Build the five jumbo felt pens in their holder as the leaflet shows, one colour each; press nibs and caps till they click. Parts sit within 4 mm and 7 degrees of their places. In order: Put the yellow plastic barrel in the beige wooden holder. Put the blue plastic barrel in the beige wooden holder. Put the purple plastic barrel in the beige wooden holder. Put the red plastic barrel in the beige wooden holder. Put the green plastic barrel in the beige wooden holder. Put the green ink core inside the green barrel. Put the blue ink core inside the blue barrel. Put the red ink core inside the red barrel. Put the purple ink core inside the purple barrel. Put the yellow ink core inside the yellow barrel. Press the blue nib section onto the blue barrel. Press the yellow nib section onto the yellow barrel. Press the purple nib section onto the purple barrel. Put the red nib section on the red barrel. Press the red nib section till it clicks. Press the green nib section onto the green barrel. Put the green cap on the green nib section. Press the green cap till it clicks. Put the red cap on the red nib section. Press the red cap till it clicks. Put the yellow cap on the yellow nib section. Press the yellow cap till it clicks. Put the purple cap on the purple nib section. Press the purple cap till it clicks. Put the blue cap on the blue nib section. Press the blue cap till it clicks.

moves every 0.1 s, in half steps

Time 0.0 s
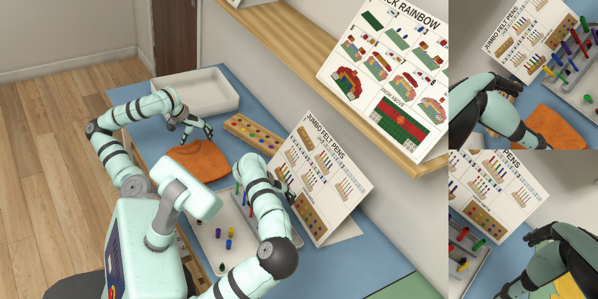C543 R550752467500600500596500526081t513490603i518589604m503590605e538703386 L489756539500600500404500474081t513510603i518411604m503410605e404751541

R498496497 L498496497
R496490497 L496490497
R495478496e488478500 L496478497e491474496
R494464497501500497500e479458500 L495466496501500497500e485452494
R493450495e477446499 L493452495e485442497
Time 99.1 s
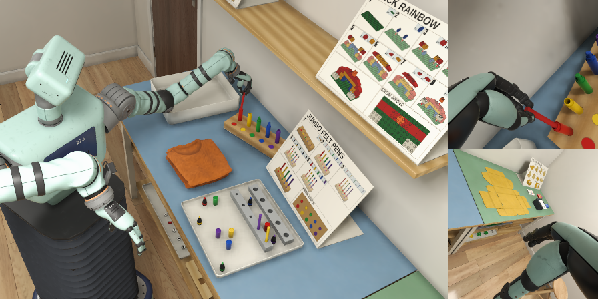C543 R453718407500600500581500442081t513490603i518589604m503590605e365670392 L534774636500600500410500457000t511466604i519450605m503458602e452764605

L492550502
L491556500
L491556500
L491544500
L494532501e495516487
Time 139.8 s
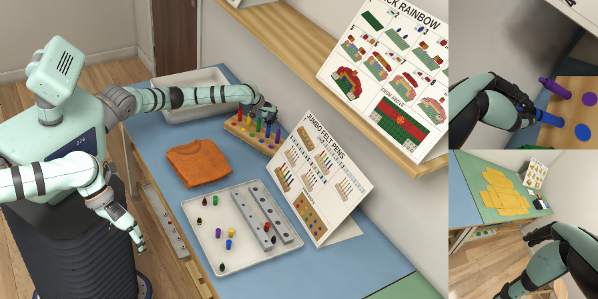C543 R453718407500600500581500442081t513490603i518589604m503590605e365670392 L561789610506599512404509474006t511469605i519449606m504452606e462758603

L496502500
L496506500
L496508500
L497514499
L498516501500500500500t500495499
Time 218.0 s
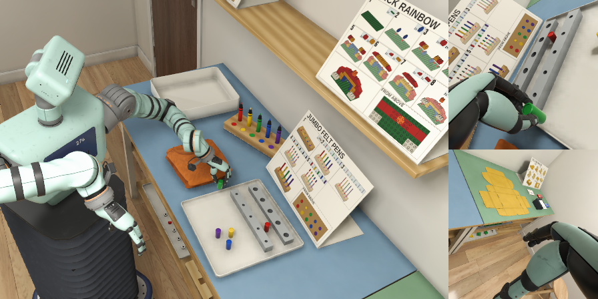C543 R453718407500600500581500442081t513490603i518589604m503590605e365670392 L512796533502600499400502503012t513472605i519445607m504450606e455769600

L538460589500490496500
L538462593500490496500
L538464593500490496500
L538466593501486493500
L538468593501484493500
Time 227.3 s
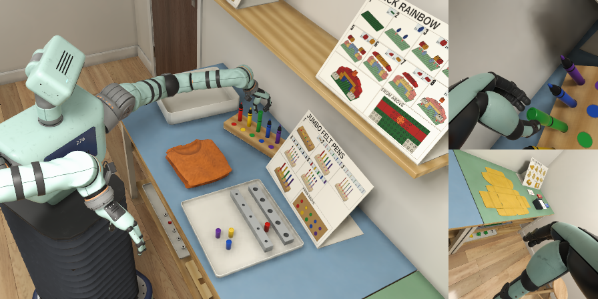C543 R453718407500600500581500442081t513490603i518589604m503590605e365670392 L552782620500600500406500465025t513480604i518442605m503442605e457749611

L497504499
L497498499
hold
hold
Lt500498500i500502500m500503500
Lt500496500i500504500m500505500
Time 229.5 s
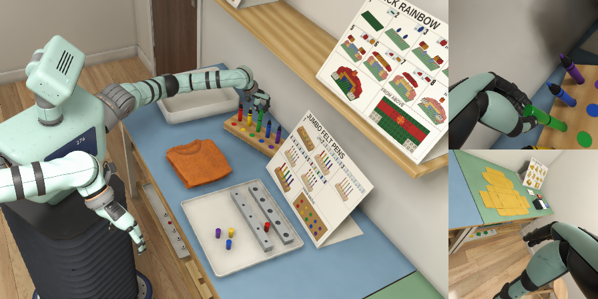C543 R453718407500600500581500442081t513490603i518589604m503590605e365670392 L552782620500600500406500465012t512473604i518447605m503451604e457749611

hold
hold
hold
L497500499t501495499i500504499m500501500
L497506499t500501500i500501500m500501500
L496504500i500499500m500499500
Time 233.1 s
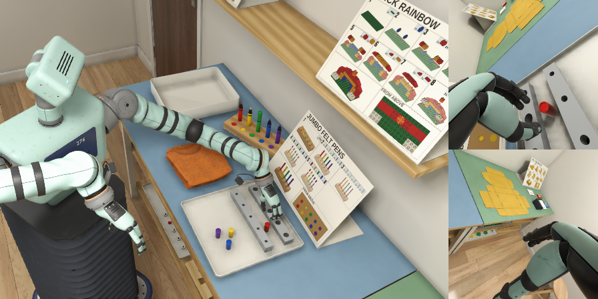C543 R453718407500600500581500442081t513490603i518589604m503590605e364670392 L553801497500600501435499576031t512482604i518439605m503439605e485765564

L499522473
L497514486
hold
hold
hold
hold
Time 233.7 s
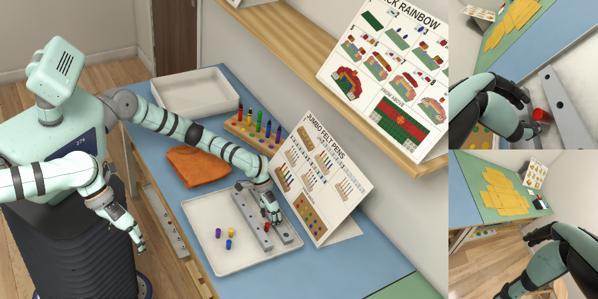C543 R453718407500600500581500442081t513490603i518589604m503590605e364670392 L553804494500600500435500576031t512482604i518439605m503439605e485767561

L499508498
L499518498e494512485
L497522499
L498522501
L497512499
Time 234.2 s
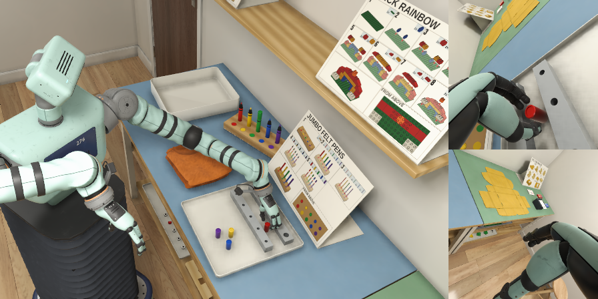C543 R453718407500600500581500442081t513490603i518589604m503590605e364670392 L553810494500600500435500576031t512482604i518439605m503439605e483769559

hold
hold
hold
Lt501496501i501503501m500503501
hold
Lt501495501m500503501
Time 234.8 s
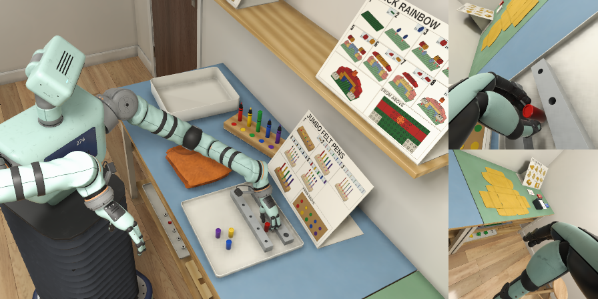C543 R453718407500600500581500442081t513490603i518589604m503590605e364670392 L553810494500600500435500576027t513480605i518441606m503441606e483770559

Lt501494500i500503500m500503501
Lt501493500i500503500m500503501
Lt501493499i500503500m500503500
Lt501495500i500503500m500504500
Li500503500m500504500
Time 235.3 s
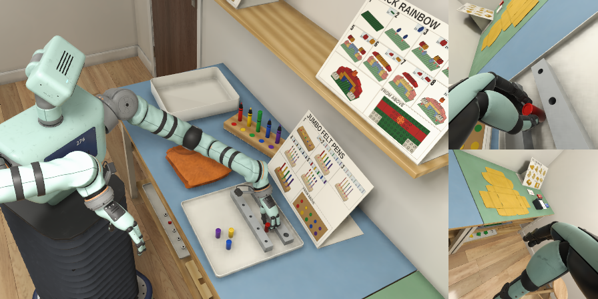C543 R453718407500600500581500442081t513490603i518589604m503590605e364670392 L553810494500600500435500576015t514472605i519444607m503445606e483770559

Lt500494499m500504500
Lt500493498i499503500m500504499
Lm500505499
Lt499494498
L498494501t499494498i499504500
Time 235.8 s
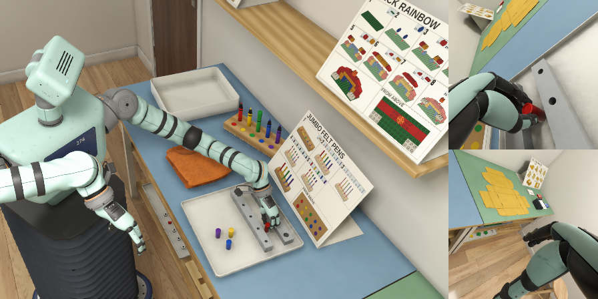C543 R453718407500600500581500442081t513490603i518589604m503590605e364670392 L553810494500600500435500576012t514471605i518444607m503449607e483770559

L498480501t499493498
L498464501
L497458499
L497460499
L498474501
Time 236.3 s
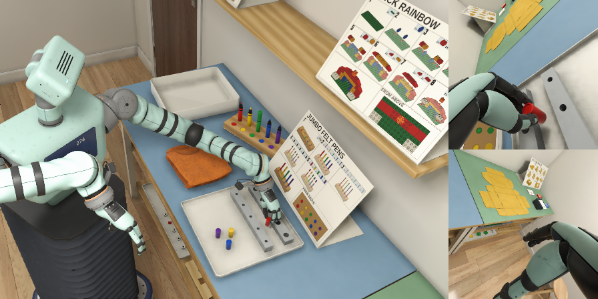C543 R453718407500600500581500442081t513490603i518589604m503590605e364670392 L554802494501600500435500576012t513471605i518444608m503449607e485767561

hold
hold
L497496499
L497494502
L496484509
L494476522
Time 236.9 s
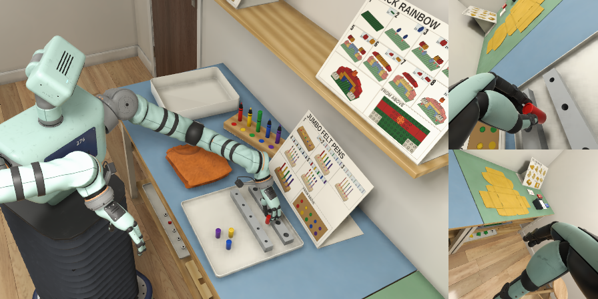C543 R453718407500600500581500442081t513490603i518589604m503590605e364670392 L553800495500600500435500576012t513471605i518444608m503449607e485766562

L490474544499490498500
L488478569497478499500
L483478589497474499500
L480476600498474497500
L481476602498474497500
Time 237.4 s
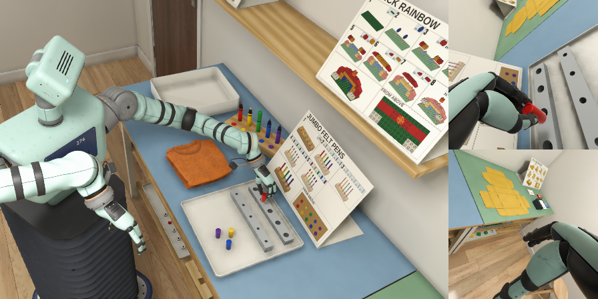C543 R453718407500600500581500442081t513490603i518589604m503590605e364670392 L550794518503600498420504561012t513471605i518444608m503449607e478765580

L482476604499472498500e459488571
L482476604499472498500e456488565
L481476602499472498500e454484562
L482474604499472498500e452480558
L482474604499474498500e451482552
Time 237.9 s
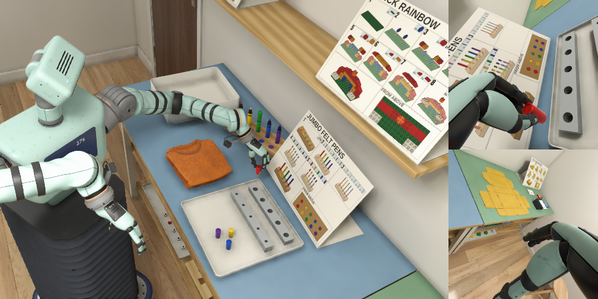C543 R453718407500600500581500442081t513490603i518589604m503590605e364670392 L546788544506600497408506540012t513471605i518444608m503449607e465760599

L480476605499472498500e448486547
L479476603499472498500e449488540
L482476604501472497500
L482476604501472497500
L480476605499472498500
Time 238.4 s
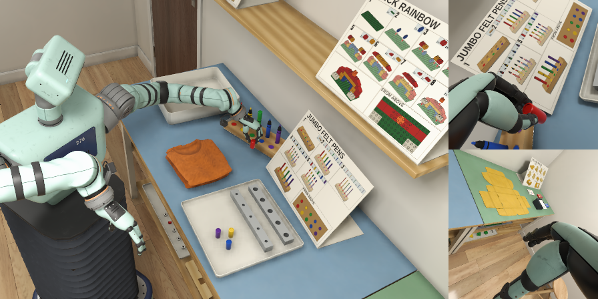C543 R453718407500600500581500442081t513490603i518589604m503590605e365670392 L541782572509600498402509515012t513471605i518444608m503449607e450757610

L480476605498472497500
L482476604500472496500
L482476604501472497500
L482476604499470498500
L481478598499470498500e474500507
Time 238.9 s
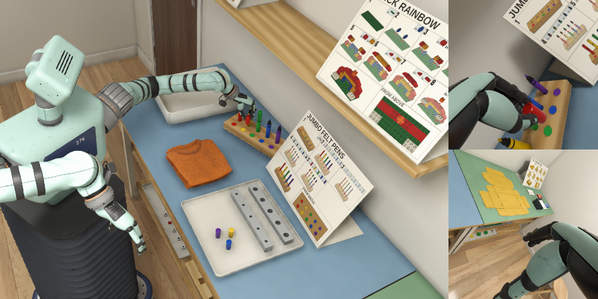C543 R453718407500600500581500442081t513490603i518589604m503590605e365670392 L536775604513599499402512485012t513471605i518444608m503449607e439754616

L484482578500470496500
L488486564500468496500
L486482574499476498500
L482480592500484500500
L481482590499484498500
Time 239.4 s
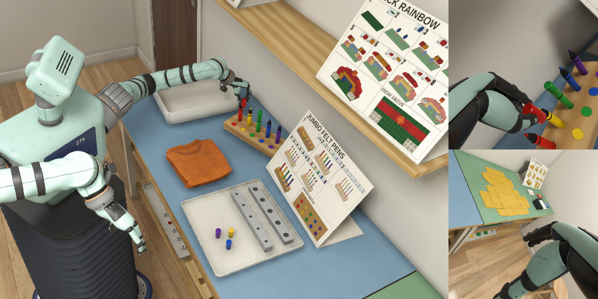C543 R453718407500600500581500442081t513490603i518589604m503590605e365670392 L533771626515599500408514464012t513471605i518444608m503449607e434753617

L484486575501482497500
L490500551502488499500
L494514531
L496510514
hold
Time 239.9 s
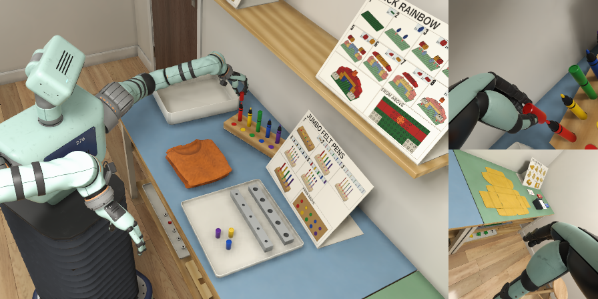C543 R453718407500600500581500442081t513490603i518589604m503590605e365670392 L531773637515599501411514457012t513471605i518444608m503449607e433753618

L496498500
hold
hold
hold
L500506500
L500516500
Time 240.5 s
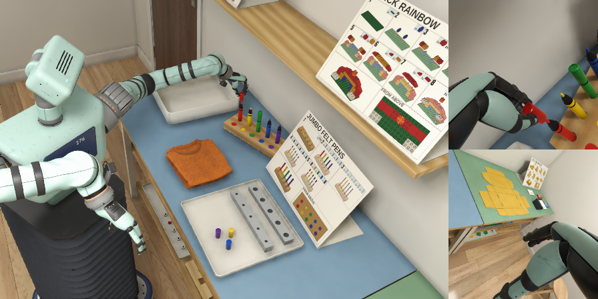C543 R453718407500600500581500442081t513490603i518589604m503590605e365670392 L531774637515599502411514457012t513471605i518444608m503449607e433754617

L498520501
L497522499
L497520499
L497518499
L497518499
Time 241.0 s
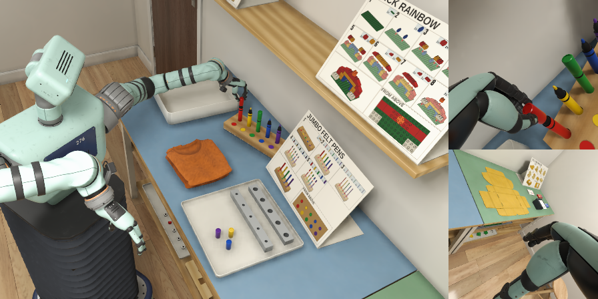C543 R453718407500600500581500442081t513490603i518589604m503590605e365670392 L531780637515599502411514457012t513471605i518444608m503449607e433757616

L497514499
L497504499
L497498499
hold
hold
Lt499500500i500502500m500502500
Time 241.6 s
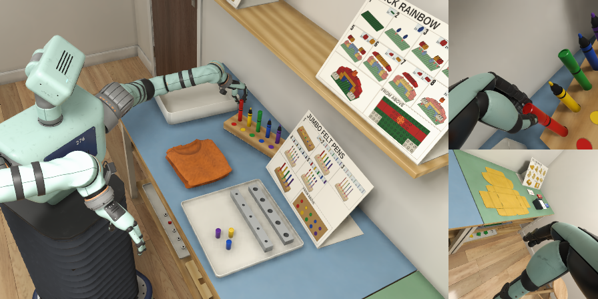C543 R453718407500600500581500442081t513490603i518589604m503590605e365670392 L531783637515599502411514457012t513471605i518444608m503449607e432758615

Lt500499500i500501500m500501500
Lt500501500i500499500m500499500
Lt500501500i500498500m500498500
Lt500502499i500497499m500497499
Lt500503499i500497499m500497499
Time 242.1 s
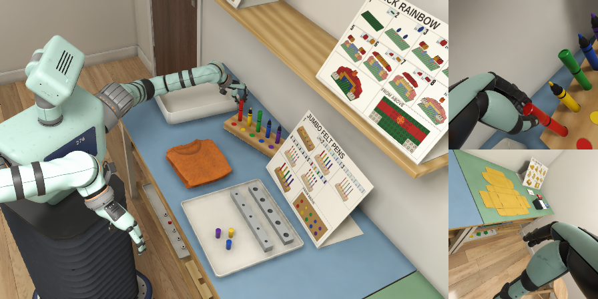C543 R453718407500600500581500442081t513490603i518589604m503590605e365670392 L531783637515599502411514457016t513473604i518442608m503446607e432758615

Lt500508500i500494498m500493499
Lt500506500i500498498m500495499
Li500501499m501497499
Li500503499m501500499
Li500503500
hold
L498494501
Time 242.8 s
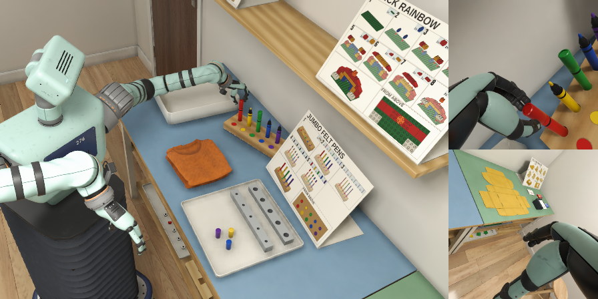C543 R453718407500600500581500442081t513490603i518589604m503590605e365670392 L531783637515599502411514457025t513479604i518442606m504442605e432758615

L501490502498498505500
L503484501498498513500
L504480500498500517500
L504478500500500516500
L503482501501500513500
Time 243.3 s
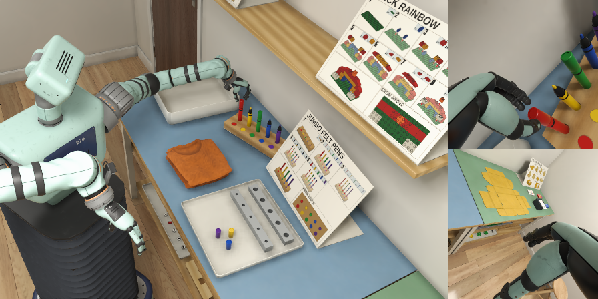C543 R453718407500600500581500442081t513490603i518589604m503590605e365670392 L532780637504600500410504457025t513479604i518442606m504442605e438752617

L501488502500500509500
L500490500499500503500
L497494499
hold
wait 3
L497498499
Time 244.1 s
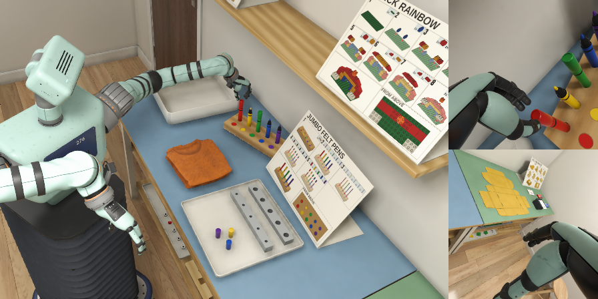C543 R453718407500600500581500442081t513490603i518589604m503590605e365670392 L533778637500600500410500457025t513479604i518442606m504442605e440750618

hold
hold
hold
Lt500496500i500506500m500505500
Lt500491500m500510500
Li500506499m500505500
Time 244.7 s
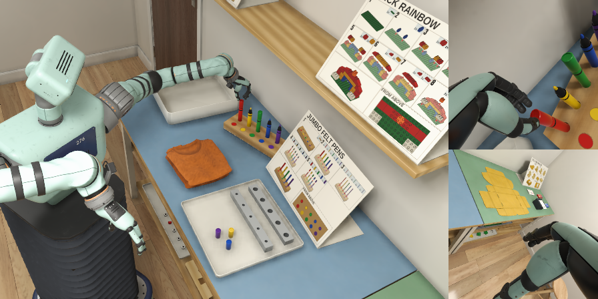C543 R453718407500600500581500442081t513490603i518589604m503590605e365670392 L533779637500600500410500457014t513474604i518447606m504448605e440750617

Lt500497500i500506500m500505500
Lt500499500i500503500m500501500
Lt500494498i500505498m500503499
Lt500499500i500501500m500502500
Lt500497499i500503499m500502499
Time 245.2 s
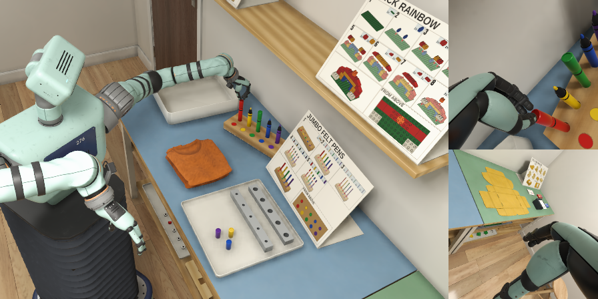C543 R453718407500600500581500442081t513490603i518589604m503590605e365670392 L533779637500600500410500457005t513469604i518452605m504451605e440750617

Lt501490497i499508498m500503499
Lt500501501i500499500m499500500
L497498499t500499500i500501500m500501500
Lt499504502i501496501m500499501
L498500501
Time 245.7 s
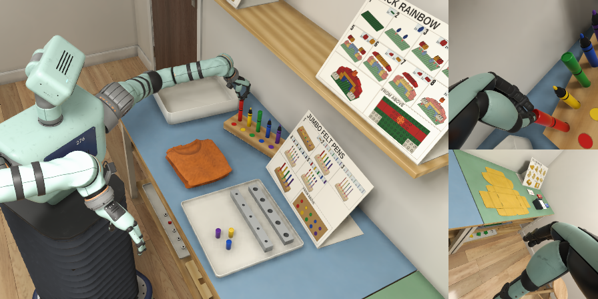C543 R453718407500600500581500442081t513490603i518589604m503590605e365670392 L533779637500600500410500457003t513468604i518453605m504452605e440750617

L498504501
L497508499t500501500
L497510499
L497512499
L497516499
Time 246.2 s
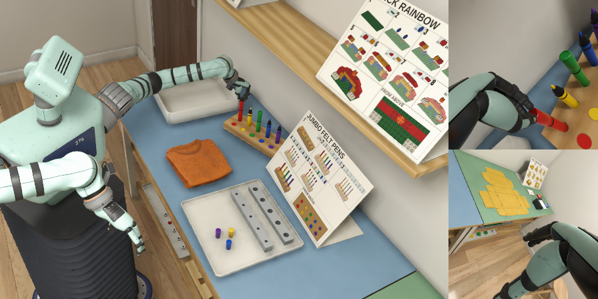C543 R453718407500600500581500442081t513490603i518589604m503590605e365670392 L533780637501600500410501457004t512469604i518452605m504452605e440751617

L497518502
Lt500501501i499500501
L498516505
Lt501502501
hold
L497510504t502508500i500493500m500494500
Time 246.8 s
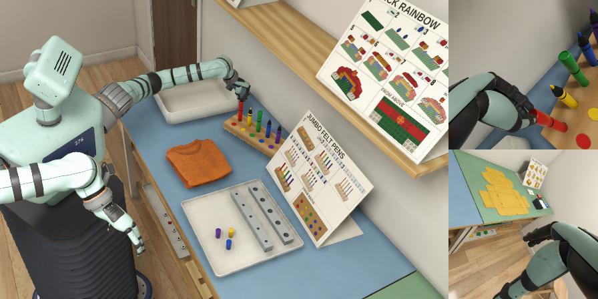C543 R453718407500600500581500442081t513490603i518589604m503590605e365670392 L533780637501600500410501457004t512469604i517453605m504452605e440751617

L497498504t502514500i500487500m500490500
L500490504t502515500i500485500
L499490503t501513500i500492500
Lt500503500i501499500
Lt499497500m500499500
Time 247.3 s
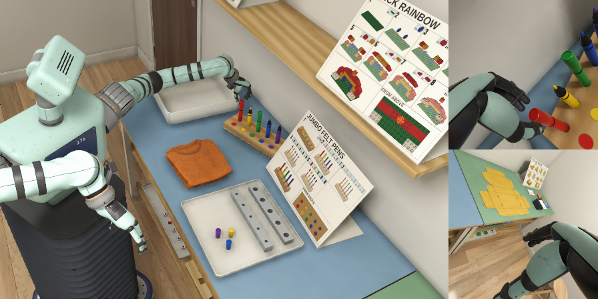C543 R454718408500600500581500442081t513490603i518589604m503590605e365670392 L533780638500600500410500457031t514484604i517439605m504443605e440750617

L496498497t499495500i500502500
L497506499
L497512499
L497514499
L497508499
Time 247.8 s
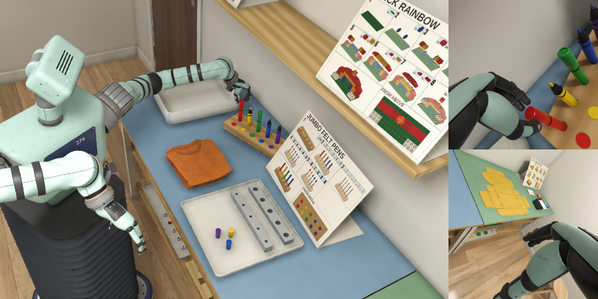C543 R453718407500600500581500442081t513490603i518589604m503590605e365670392 L533783637500600500410500457026t513480604i517441605m504442605e440752617

L497500499
hold
hold
hold
Lt500496500i500505500m500505500
hold
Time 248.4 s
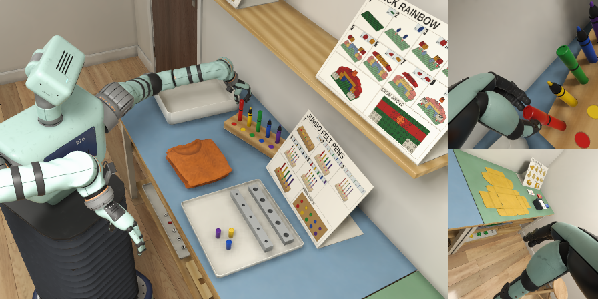C543 R453718407500600500581500442081t513490603i518589604m503590605e365670392 L533783637500600500410500457024t513479604i517442605m504443605e440752617

Lt500496500i500505500m500505500
Lt500496500i500505500m500505500
Lt500496500
Lt500499500i500502500m500500499
Lt500495498i500504498m500500499
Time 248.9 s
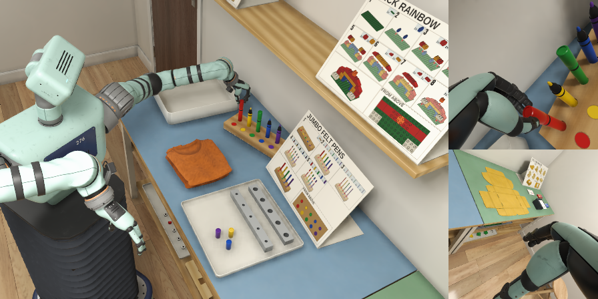C543 R453718407500600500581500442081t513490603i518589604m503590605e365670392 L533783637500600500410500457015t513476605i517447606m504449605e440752617

Lt501491497i500506498m500501499
Lt501489496i500507497m500502499
Lt501490497m500503499
Li499508498
hold
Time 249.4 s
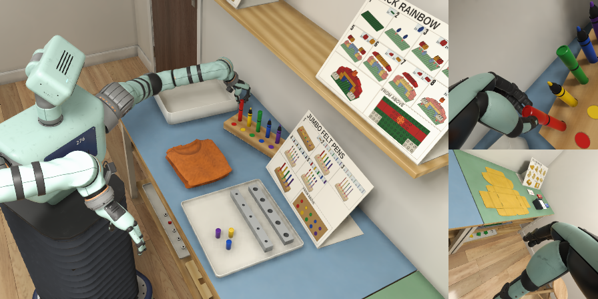C543 R453718407500600500581500442081t513490603i518589604m503590605e365670392 L533783637500600500410500457012t513474604i518448605m503449604e440752617

L497492499
L497486499
L497486499t501490497i500508497m500503499
hold
hold
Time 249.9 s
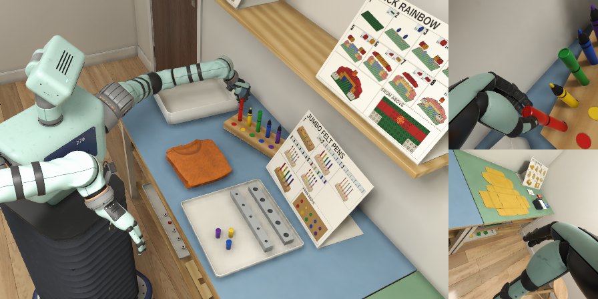C543 R453718407500600500581500442081t513490603i518589604m503590605e365670392 L533781637500600500410500457012t513474604i518448605m503450604e440751617

Lt502490497
hold
L496498500t501495499i500504499m500501500
L496504500t499500500i500501500m500499500
L498506501t500501500i500499500
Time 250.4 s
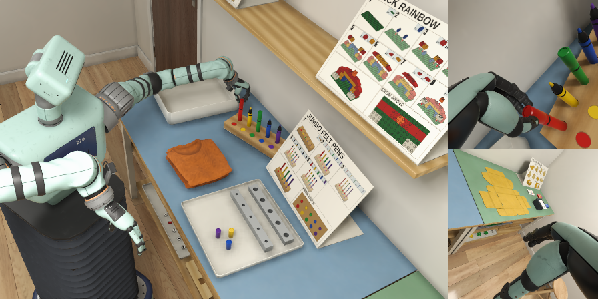C543 R453718407500600500581500442081t513490603i518589604m503590605e365670392 L533782637500600500410500457013t513475604i518448605m503449605e439752617

L498502501t500501500i500498500m500498500
L497498499t500502500i500498500m500498500
Lt500503500i500497500m500497500
L497486499t500507500i500492500m500492500
L497470499m500492500
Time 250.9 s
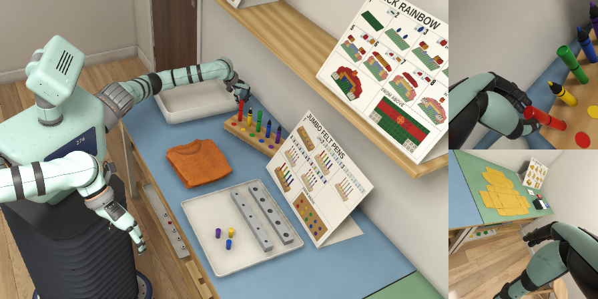C543 R453718407500600500581500442081t513490603i518589604m503590605e365670392 L533782637500600500410500457022t512479604i518444606m503445604e440752617

L496458489m500494501
L495454466500502500500m500497501
L493468442500508500500
L490492421500514500500e492512498
L490510407498516501500
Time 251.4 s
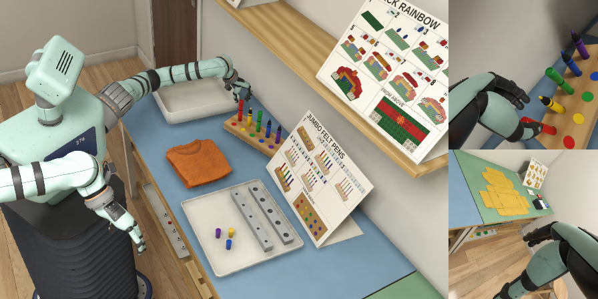C543 R453718407500600500581500442081t513490603i518589604m503590605e365670392 L532775625500600501408501462032t512483604i518438606m503439605e438750618

L490516400498516501500
L489516398500516500500
L489516398498516501500
L490516396498516501500
L490516396497516499500
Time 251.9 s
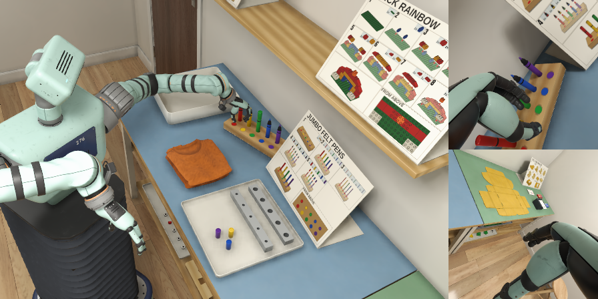C543 R453718407500600500581500442081t513490603i518589604m503590605e365670392 L530780597500600501403500476032t512483604i518438606m503439605e439752617

L488516397497516499500
L488516397498516501500e529512486
L490516396498516501500e536512482
L490514396498516501500e539512480
L490514396498518501500
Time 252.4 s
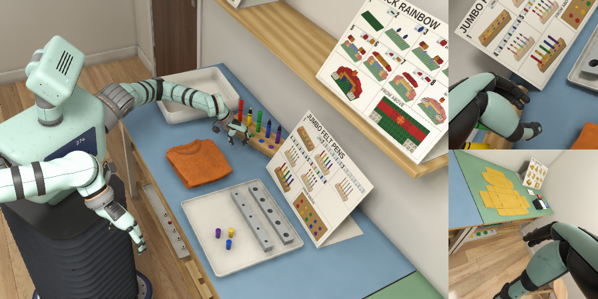C543 R453718407500600500581500442081t513490603i518589604m503590605e365670392 L528785571500600501401500489032t512483604i518438606m503439605e447755613

L489516398497516499500
L488516397497516499500
L490514396500516500500
L491514397500516500500
L489514398497516499500e547532444
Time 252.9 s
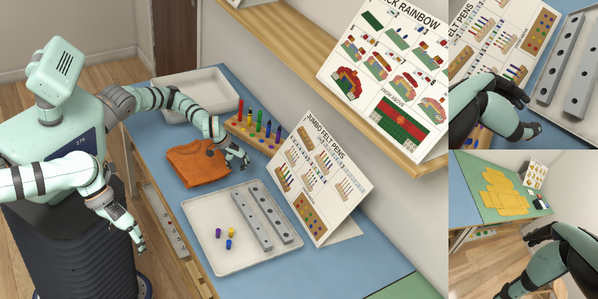C543 R453718407500600500581500442081t513490603i518589604m503590605e365670392 L525791540500600501400500506032t512483604i518438606m503439605e461759603

L488514397497516499500e543540437
L490516396498516501500e542538431
L490516396498516501500
L488514397497516499500
L489514398497518499500
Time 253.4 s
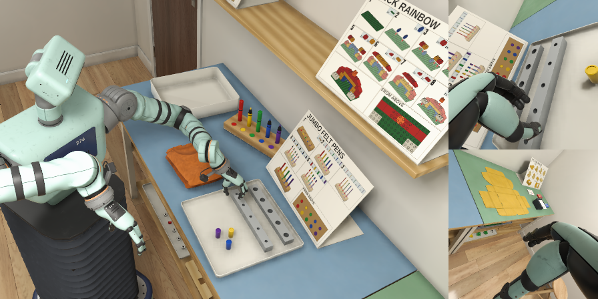C543 R453718407500600500581500442081t513490603i518589604m503590605e365670392 L523796511500600500402500520032t512483604i518438606m503439605e472769584

L490514403500518500500
L490514412500516500500
L492516424497514499500
L494520444497508499500
L494522464
